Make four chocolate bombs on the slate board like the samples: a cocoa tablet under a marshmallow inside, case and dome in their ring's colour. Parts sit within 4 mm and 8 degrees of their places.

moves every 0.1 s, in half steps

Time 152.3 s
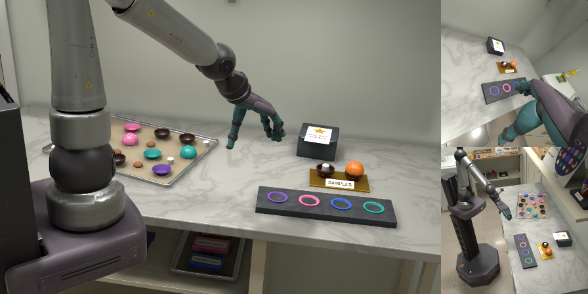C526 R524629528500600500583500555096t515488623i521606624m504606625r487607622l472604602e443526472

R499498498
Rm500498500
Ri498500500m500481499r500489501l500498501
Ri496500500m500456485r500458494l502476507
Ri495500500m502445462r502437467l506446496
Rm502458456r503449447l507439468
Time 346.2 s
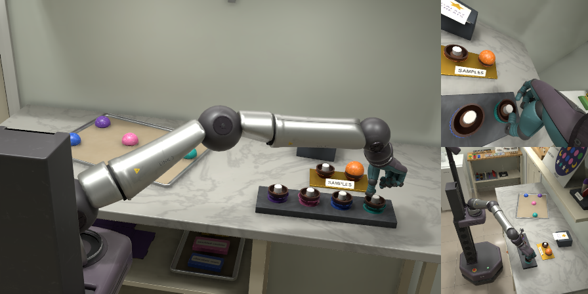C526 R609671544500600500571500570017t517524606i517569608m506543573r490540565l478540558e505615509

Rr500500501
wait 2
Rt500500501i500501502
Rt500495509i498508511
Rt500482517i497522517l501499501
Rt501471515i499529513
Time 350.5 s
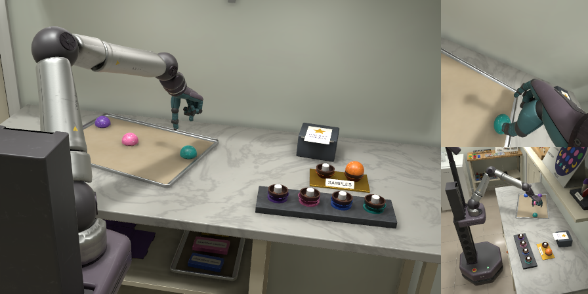C526 R476662625500600500553500585042t515507625i515586625m506543574r490540566l479539560e414582533

R382506571500494500500
R384506570500494500500
R382508571500494500500
R384508570500494500500
R384510570501494502500e452558526
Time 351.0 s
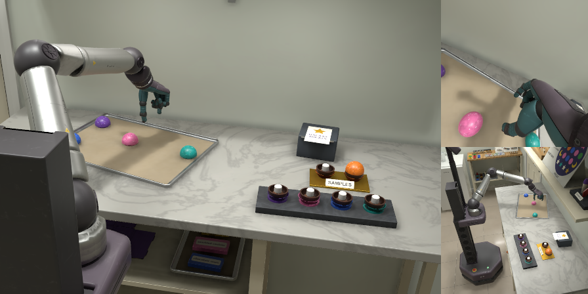C526 R450663641501600499550500587042t515507625i515586625m506543574r490540566l479539560e402591537

R384512570
R382514571501494502500
R384514570502494499500
R386516570502494499500
R387520567502494499500
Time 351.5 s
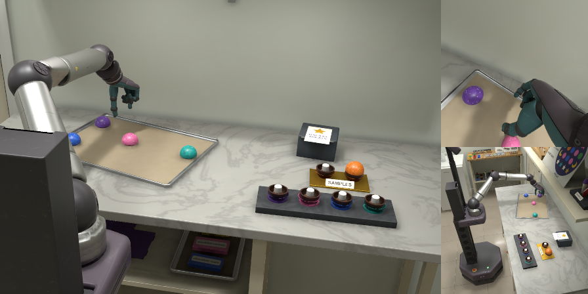C526 R423667657501600500546500589042t515507625i515586625m506543574r490540566l479539560e394605544

R392524563501494502500
R405526557
R429532541501496502500
R456532526
R478522511
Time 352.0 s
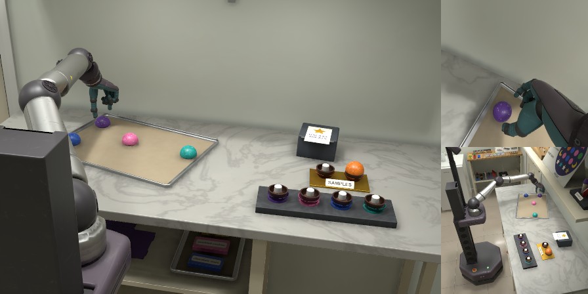C526 R406674667500600500543500590042t515507625i515586625m506543574r490540566l479539560e396620552

hold
hold
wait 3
R505498496
R507498496
hold
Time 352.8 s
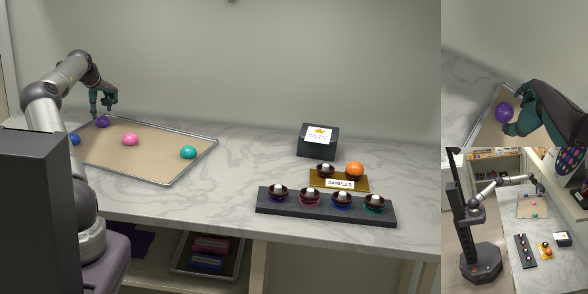C526 R406675668500600500543500590042t515507625i515586625m506543574r490540566l479539560e396621552

hold
R501498497
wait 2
R501516497
R501534496
R501544496
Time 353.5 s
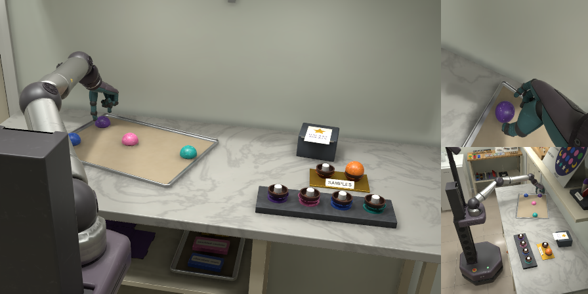C526 R406676668500600500543500590042t515507625i515586625m506543574r490540566l479539560e395622552

R501540497
R501528497
R501518497
R501510497
R501504497
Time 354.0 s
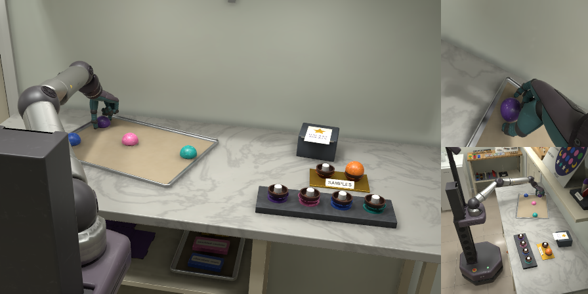C526 R406684668500600500543500590042t515507625i515586625m506543574r490540566l479539560e394624553

hold
hold
Rt500503500i500495500
hold
Ri500495500
Rt500503500i500495500
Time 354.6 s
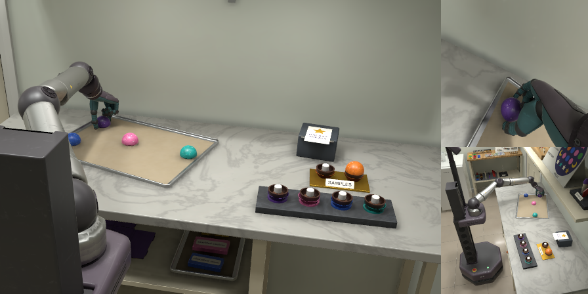C526 R406684668500600500543500590038t515510625i515582625m506543574r490540566l479539560e394624553

Rt500503500i500495500
Rt500503500i500495500
Rt500503500i499500500
Ri500496500
Rt500508499i500492499m500500498r500500497l500500498
Rt501511499i502487498m500500497
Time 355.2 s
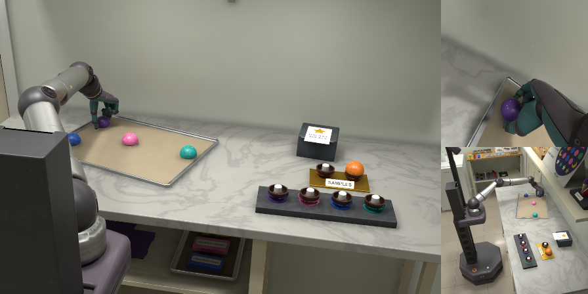C526 R406684668500600500543500590033t515512625i515577626m506543574r490540566l479539559e394624553

R503494495i501488498r500500497l501500497
R508480491t500513499i501486498m500500497r500500497l501500497
R518462484i501487498m500500497r500500497e492476488
R545454463t501514498m501500497r500500497l500500498e483452474
R572456442500502500500m501500497r500500497l500500498e480432462
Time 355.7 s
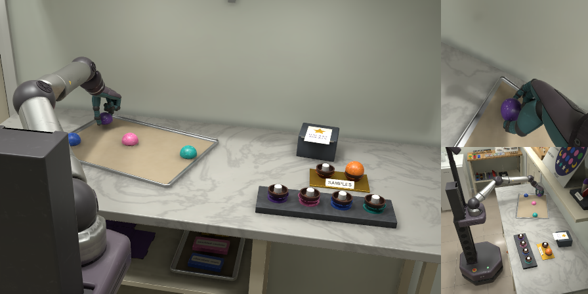C526 R410678664500600500543500590032t515513624i515575625m506543568r490540560l479539555e393619550

R593464422500504500500e487414454
R599468414500504500500m500500497r500501497l500501498e496414455
R604474411500504500500
R606476412500506500500m500500497l500501498
R606478412
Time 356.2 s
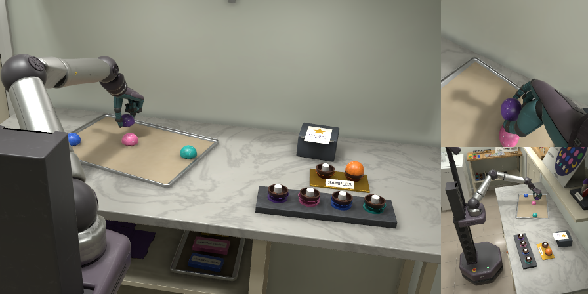C526 R433672646500600501546500589032t515513624i515576625m507543564r490541557l478541552e392600540

R605478413499506498500m500501498r500501499l500501499
R606478412497506499500
R606478412
R606478412500504500500m500501500r499502499
R604478411500504500500e549446463
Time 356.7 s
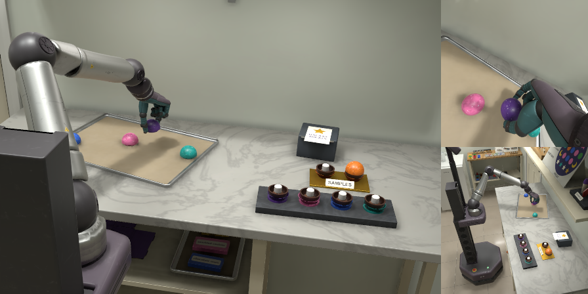C526 R456668627500600500549500587032t515513624i515576625m507545563r490542556l478541551e402585531

R606478410500506500500
R606480412500506500500
R606482412500506500500
R606482412500506500500
R605484413498506501500
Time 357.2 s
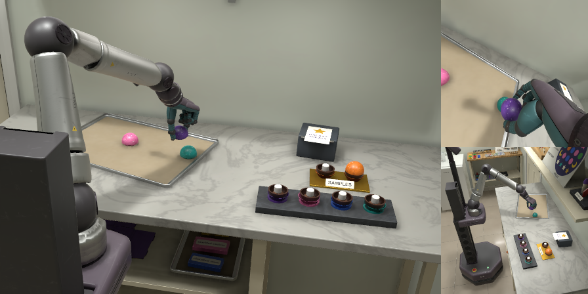C526 R477664610500600500553500585032t515513624i515576625m507545563r490543556l478541551e415574523

R606484412
R605486413500504500500e556476470
R606486412500506500500
R606488412
R606490412499506498500
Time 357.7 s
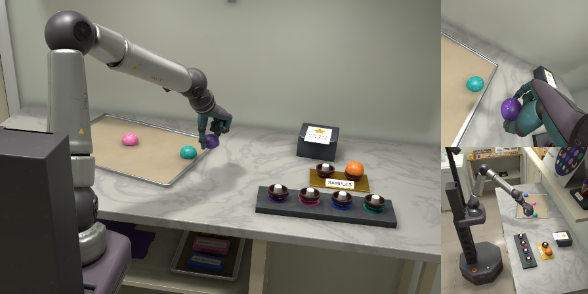C526 R503661589500600500556500583032t515513624i515576625m507545563r490543556l478541551e428569516

R606492410
R604496411500506500500
R606498410
R606502412500506500500
R605506413500506500500e560510504
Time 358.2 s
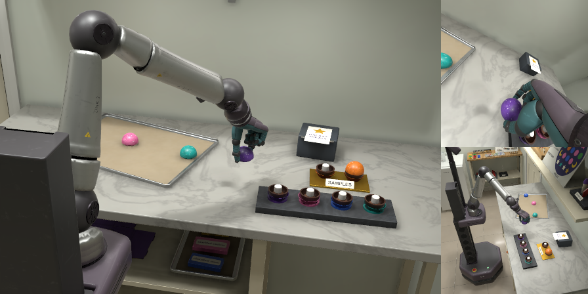C526 R526661570500600500560500580032t515513624i515576625m507545563r490543556l478541551e441568512

R605510413e561516508
R598518417500504500500
R589522424500504500500
R564530444500504500500
R541534464
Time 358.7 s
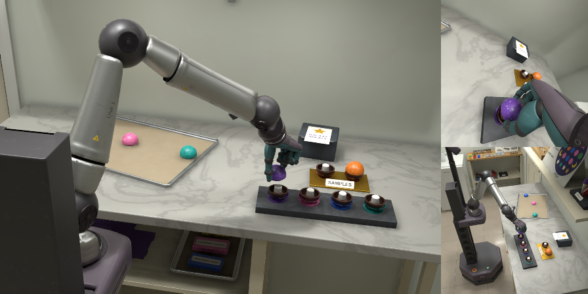C526 R545666554499600500562501579032t515513624i515576625m507545563r490543556l478541551e455572514

R517526482
hold
hold
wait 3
R497498499
R496500499
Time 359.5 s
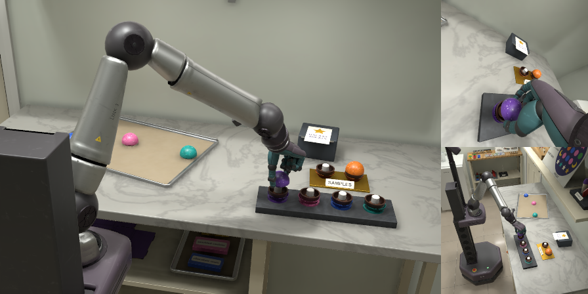C526 R547668553500600500562500578032t515513624i515576625m507545563r490543556l478541551e458573514

hold
hold
hold
R500510500
R501522502t503513499
R501528502
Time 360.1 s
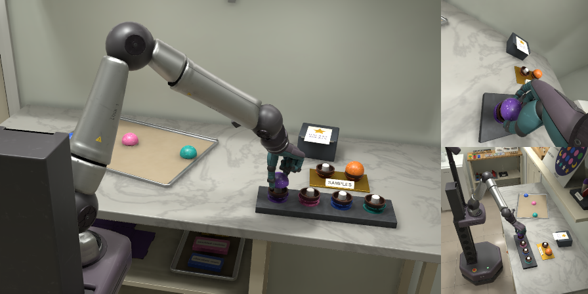C526 R547670553500600500562500578032t515513624i515576625m507545563r490543556l478541551e458573515

R502526499
R499520498
R499514496t500514499
hold
hold
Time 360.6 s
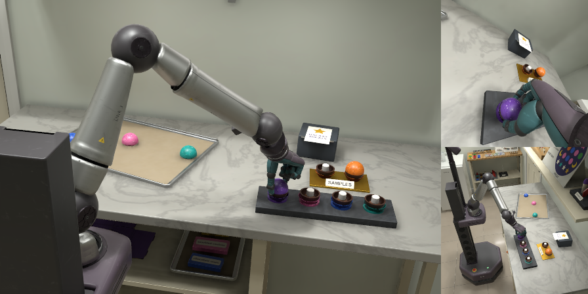C526 R547675553500600500562500578033t516513625i515575625m507545563r490543556l478541551e461575515

hold
Rt500507499i500494499
R499498498t501500500i500499500
R499494498t500498500i500502500
R499490498t500496500i500504500
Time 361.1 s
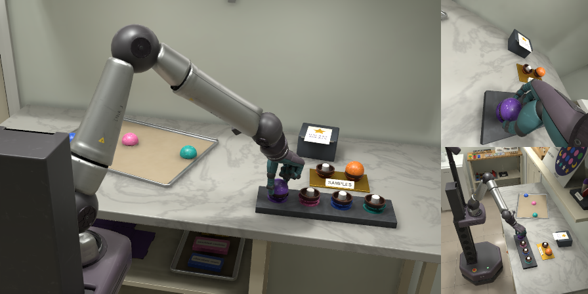C526 R547675553500600500562500578035t516511625i515577625m507545563r490543556l478541551e460575515

R497476499t500493500i501510500m500499503r500499502l500499502
R494462502t499494500i500509500m500499507r501497503l500499504
R476454516t499498500i500506500m500498507r500498506l500499503
R451458532500498500500t499501500m499500506r500499504l501499505
R424468553500496500500m499500505e438478496
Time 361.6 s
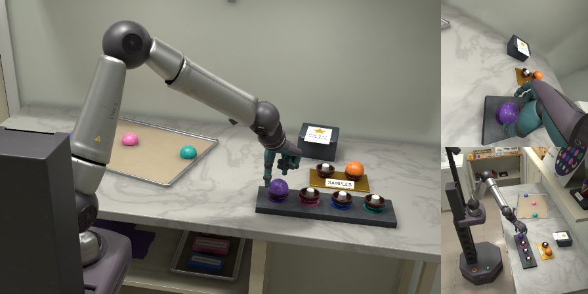C526 R544668556500600500562500578044t515506625i515587625m507543570r490540561l478540555e455572514

R405476565500494500500r500500502l501499504e432478496
R394482575500494500500m500500502r500500502l500500502e430482497
R392486578500494500500r500500502e433484494
R391492579500494500500r500500502l500500501e438488496
R392494578500492500500r500500502e441492500
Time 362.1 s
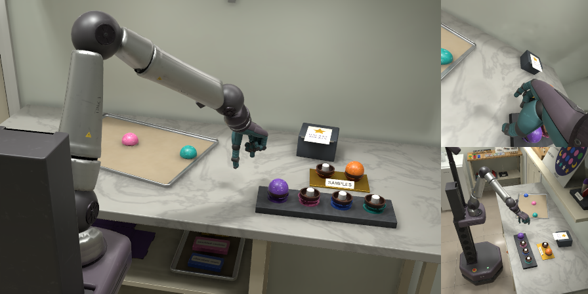C526 R521664572500600500559500581044t515507625i515587625m506543574r490540564l478539559e440568513

R390498577500492500500r500500502e442496503
R392498576500494500500e442502508
R390500577500494500500e443504512
R392502578500494500500e442510516
R392504578502492499500e441514521
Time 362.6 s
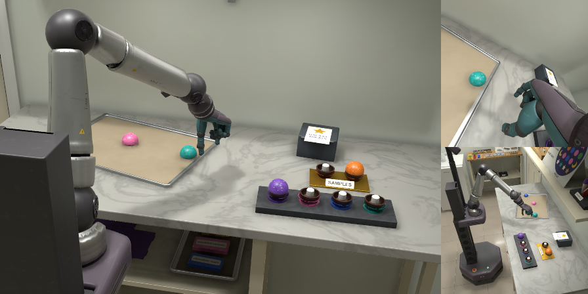C526 R500664588500600499555500584044t515507625i515587625m506543574r490540566l478539560e427568514

R392506578e441518525
R391506579501494502500e439522527
R391508579500494500500e438526530
R392508578500492500500e436532531
R394510575500492500500e436536531
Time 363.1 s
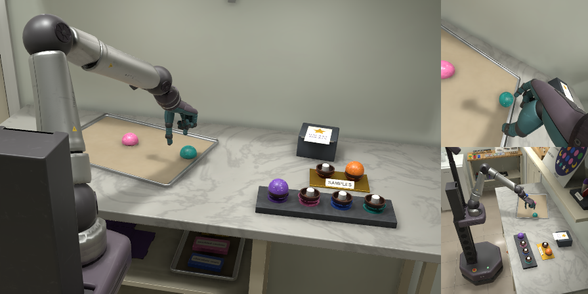C526 R473666607500600500550500587044t515507625i515587625m506543574r490540566l478539560e414573520

R394510575501494502500e437540532
R394512577501494502500
R392514578502494499500
R394516577502494499500
R401518571500494500500
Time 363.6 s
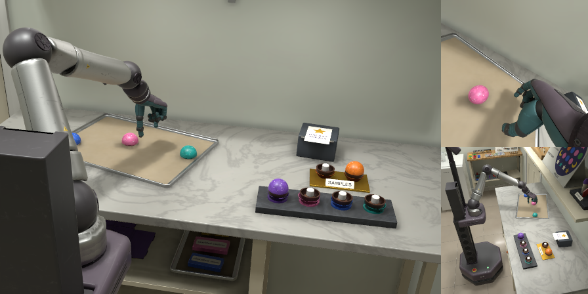C526 R449669625500600500546500589044t515507625i515587625m506543574r490540566l478539560e400583527

R411522564501494502500
R432528549
R453530531
R478520515
hold
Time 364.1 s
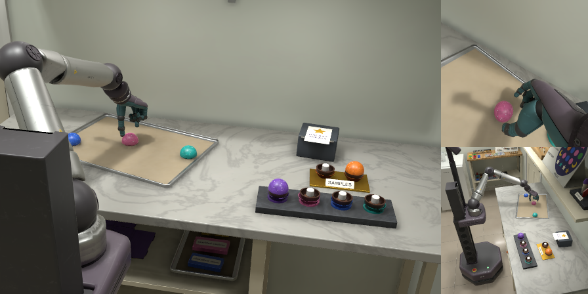C526 R435674635500600500544500590044t515507625i515587625m506543574r490540566l478539560e393591533

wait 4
R503498497
hold
hold
R504498499
hold
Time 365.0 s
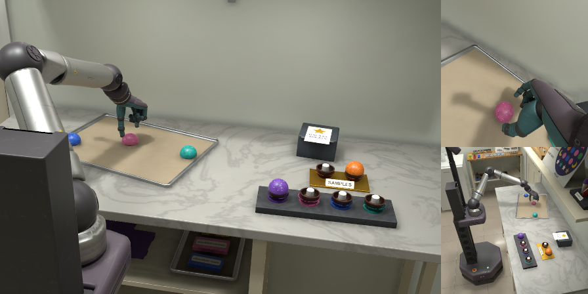C526 R435675635500600500544500590044t515507625i515587625m506543574r490540566l478539560e394591533

hold
hold
R501516496
R501534496
R501544496
R501542497e494520514
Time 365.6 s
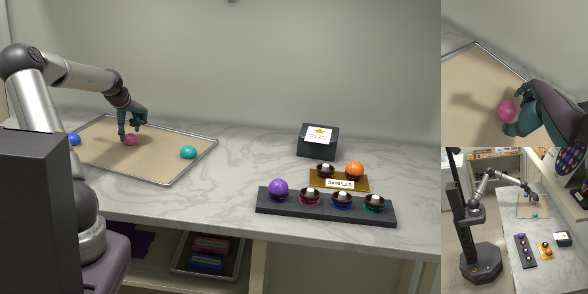C526 R435679635500600500543500590044t515507625i515587625m506543574r490540566l478539560e394592534

R501530497
R501520497
hold
hold
hold
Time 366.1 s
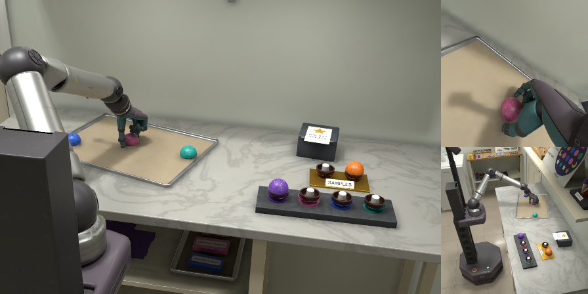C526 R435684635500600500543500590044t515507625i515587625m506543574r490540566l478539560e393594536

Rt500503500i500495500
hold
Ri500495500
Rt500503500i500495500
Ri500495500
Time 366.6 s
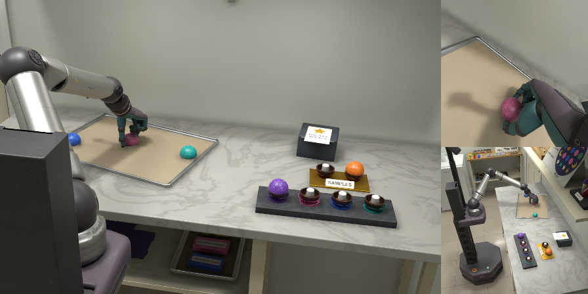C526 R435684635500600500543500590037t515510625i515580625m506543574r490540566l478539560e393594536

Rt500503500i500495500
Rt501503500i500495500
Rt501499500i500499500
Rt500504500i500496500
Rt500509499i501492499m500500497r500500497l501500498
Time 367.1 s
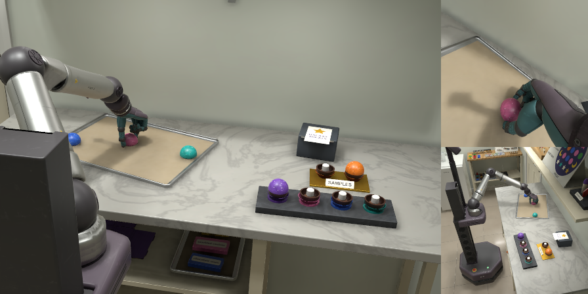C526 R435684635500600500543500590034t515511625i515577626m506543574r490540566l478539560e393594536

R503496497t500513499i501488498
R508482493m500500497r500500497l501500497
R520464485t501513499i501486498m500500497r500500497l501500497
R549456468i501487498m500500497
R579456450500502500500t501514498m500500497r500500497l500500498
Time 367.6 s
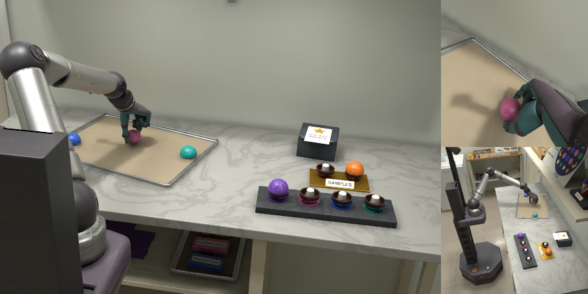C526 R438679633500600500543500590032t515512625i515575625m506544569r490540561l479539556e395591534

R601464435500504500500m500500497r500500497l500500498
R609470428500506500500
R613474425500506500500m500500497r500501497l500501498
R614474424500508500500e559458473
R614474424
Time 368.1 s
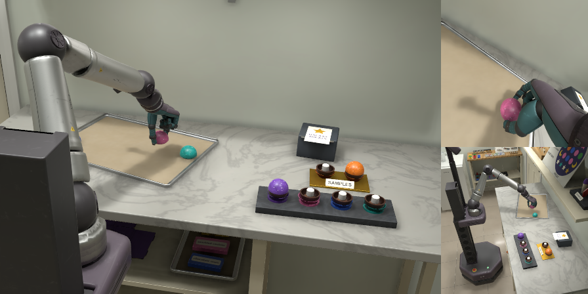C526 R464672617500600500548500588032t515513624i515575625m506544564r490541557l479540553e409579527

R614474424500508500500m500501498r500501499l500501499
R614476424500508500500
R614476424
R614478424497506499500t500513499r499501499l500501499
R614478424499506498500
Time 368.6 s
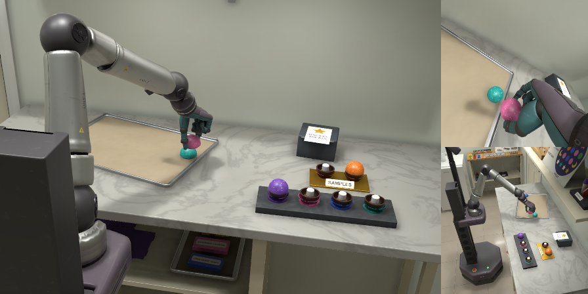C526 R489667600500600500552500585032t514513624i515575625m506545563r490542556l478542551e424572520

R614480424500508500500e555486483
R614480424500508500500e554490485
R614480424500508500500e553494489
R614480424500506500500e555498489
R614484424500506500500
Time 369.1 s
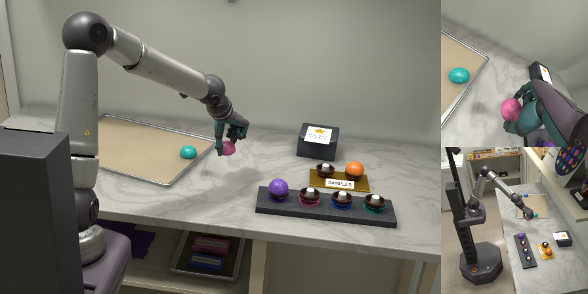C526 R514663584500600500557500582032t514513624i515575625m506545563r490542556l478542551e436569517

R614486424500506500500
R614488424500508500500
R614490424500508500500
R614494424500508500500
R614498424500506500500
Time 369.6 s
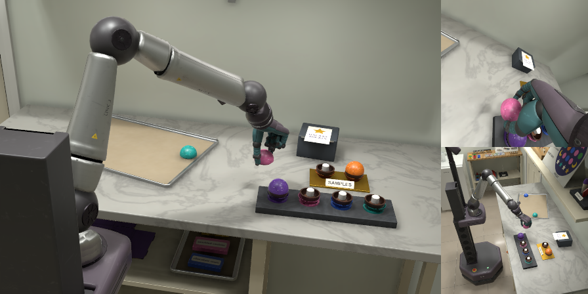C526 R540661568500600500561500579032t514513624i515575625m506545563r490542556l478542551e450571516

R614502424500506500500e573528506
R613508425502506499500e576532508
R606514429501506497500t502514499r500501500
R595520435501506497500
R570528451
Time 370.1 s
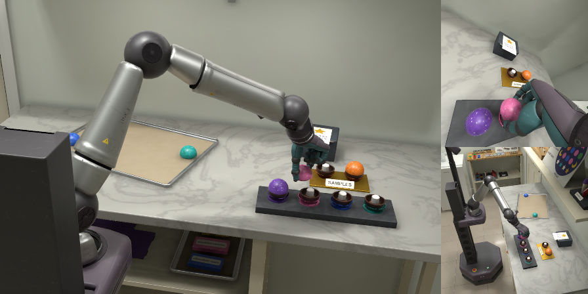C526 R564664553500600500564500577032t515513625i515575625m506545563r490543556l478542551e467578517

R544532467500504500500
R520524485
R506512494
hold
hold
